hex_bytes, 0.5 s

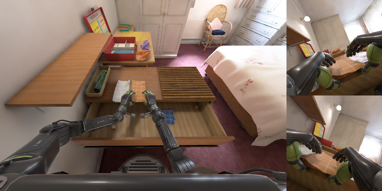R 5 604 482, -40 62 67, -1 -74 68, 58, tips 15 10 124, 21 83 125, 4 84 125, -13 84 122, -28 86 109. L -77 607 482, 39 63 68, 0 73 -68, 59, tips 15 -10 124, 21 -84 125, 4 -84 125, -13 -84 122, -28 -86 109. Base. Head 0 50. Camera 1307, 0 77 64, 100 0 0

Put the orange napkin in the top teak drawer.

81381D7C280080080088980285380080079D80080079F80080078C8008007A18018177E27C38008008008998047A880080886D80080085C800801855800803858801800800800800800
